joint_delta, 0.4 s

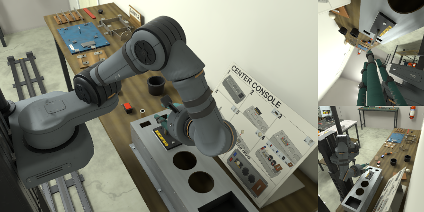R joints -5 68 41 107 -10 109 -93, 393 -58 230, 5 87 -48, -32 -44 -84, 36. Torso joints 840. Base. Camera 76 -640 831, 35 67 -65, 89 -46 -1

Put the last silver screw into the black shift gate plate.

R347446459521477397638500
